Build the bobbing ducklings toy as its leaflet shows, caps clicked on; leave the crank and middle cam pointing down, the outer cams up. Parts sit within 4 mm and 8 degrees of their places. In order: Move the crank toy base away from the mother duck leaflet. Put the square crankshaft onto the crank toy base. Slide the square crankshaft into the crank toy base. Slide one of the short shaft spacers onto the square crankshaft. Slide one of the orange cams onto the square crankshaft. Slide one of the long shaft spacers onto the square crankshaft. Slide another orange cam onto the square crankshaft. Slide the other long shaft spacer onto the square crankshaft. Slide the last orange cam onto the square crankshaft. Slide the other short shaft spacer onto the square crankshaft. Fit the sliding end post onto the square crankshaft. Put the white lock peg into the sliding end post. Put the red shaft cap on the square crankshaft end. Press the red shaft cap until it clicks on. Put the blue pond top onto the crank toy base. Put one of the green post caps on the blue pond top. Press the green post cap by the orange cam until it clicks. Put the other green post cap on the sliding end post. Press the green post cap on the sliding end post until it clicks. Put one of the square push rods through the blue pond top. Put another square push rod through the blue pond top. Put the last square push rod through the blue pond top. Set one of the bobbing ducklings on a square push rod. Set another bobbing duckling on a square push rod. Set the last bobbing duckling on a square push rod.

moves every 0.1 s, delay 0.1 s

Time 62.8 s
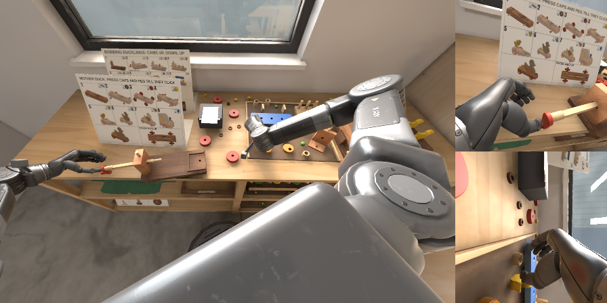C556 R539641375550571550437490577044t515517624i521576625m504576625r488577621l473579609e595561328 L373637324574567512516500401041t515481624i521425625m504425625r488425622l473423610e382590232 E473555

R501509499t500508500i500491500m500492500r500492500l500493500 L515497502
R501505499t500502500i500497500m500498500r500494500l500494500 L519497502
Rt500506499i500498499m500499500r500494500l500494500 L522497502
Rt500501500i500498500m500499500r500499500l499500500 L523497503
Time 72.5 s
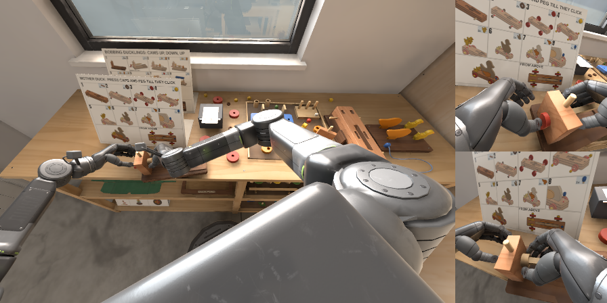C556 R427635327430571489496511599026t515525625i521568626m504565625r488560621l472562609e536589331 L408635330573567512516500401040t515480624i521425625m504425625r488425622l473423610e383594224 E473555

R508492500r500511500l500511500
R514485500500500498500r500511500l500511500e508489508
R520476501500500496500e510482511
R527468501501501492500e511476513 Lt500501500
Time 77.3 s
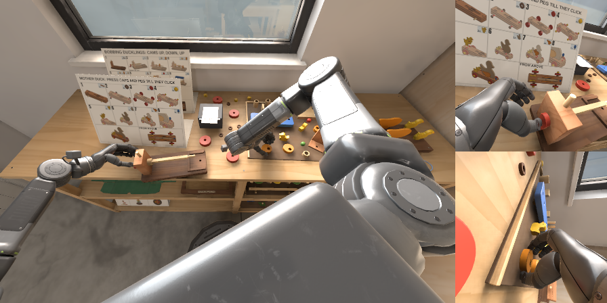C556 R548645351569571487525493596046t515516625i521577626m504576625r488575621l473577609e565558341 L408635330573567512516500401041t515481624i521425625m504425625r488425622l473423610e383594223 E473555

Rt501512498i500495499m500499499
Ri500494499m500499500
R501498500t501510499i499490499m500497500r500497500l500497500
R501495500
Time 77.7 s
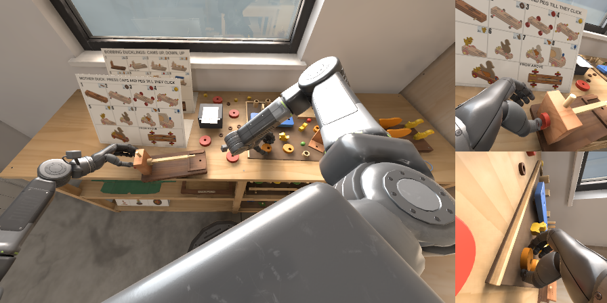C556 R548645351569571487525493596042t515520624i521579625m504576625r488573621l473575609e565558341 L408635330573567512516500401041t515481624i521425625m504425625r488425622l473423610e383594224 E473555

R500491499500500502500t501509499i499489499m500497500
R498485498501499504500i500492499
R495481497501498508500t501507499i500493499m500500499e512484498
R492479496501497512500t501505499i500494499m500501500
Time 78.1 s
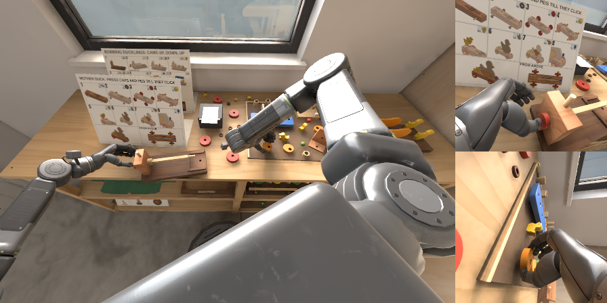C556 R547640351565575488524494597041t515520625i521578626m504574625r488571621l473572609e568554340 L408635330573567512516500401041t515481624i521425625m504425625r488425622l473423610e383594223 E473555

R488479495502496516500t501504499i499495499m500502500 Lt501500500
R484481494502495518500t501503499
R479484493502495519500t501505499i499494499m500500501
R475486492502495520500t501509499i500493499m500498500
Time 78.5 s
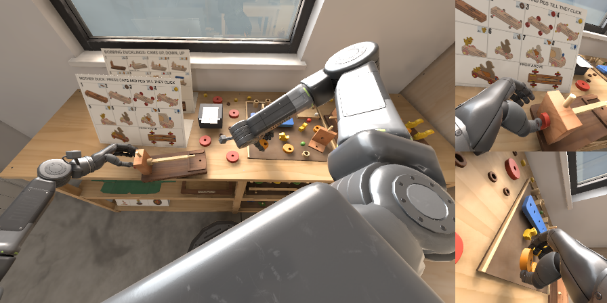C556 R541634349549587493520496598043t515518624i521577625m504575625r488571621l473572609e576549338 L408635330573567512516500401040t515481624i521425625m504425625r488425622l473423610e383594224 E473555

R472487492502495520500t501512498i500492499
R469489491502495520500
R466492490502495520500e510509496
R465494489502495520500t501509499e507511497
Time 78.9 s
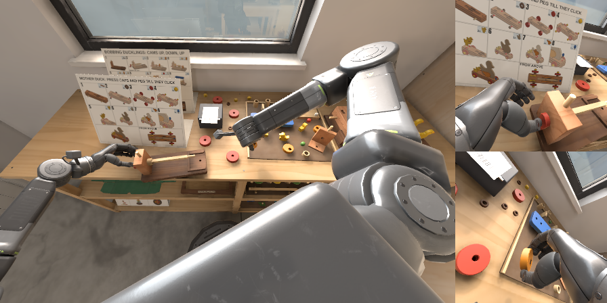C556 R528630346523597499513498599041t515520624i521577625m504574625r488571621l473572609e582547336 L408635330573567512516500401041t515481624i521425625m504425625r488425622l473423610e383594224 E473555

R464495489502495520500i499492499e502506500
R463496489502495520500t501508499i499493499
R462498489502495520500t501508499
R461498489502494521500t501507499
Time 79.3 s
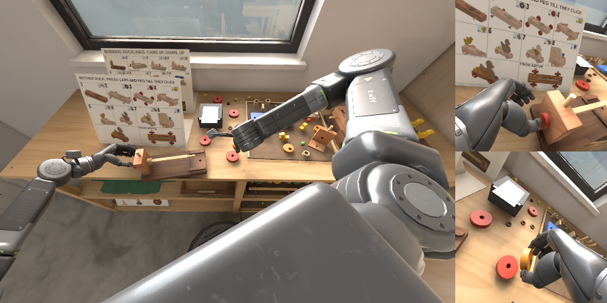C556 R511628342495600502507498600041t515519624i521577625m504574625r488571621l473572609e583550336 L408635330573567512516500401041t515481624i521425625m504425625r488425622l473423610e383594224 E473555

R463500490502494521500
R464501490502495521500e494515501
R466502490502495520500i500494499e493515501
R468504491502495520500t501506499e494517500
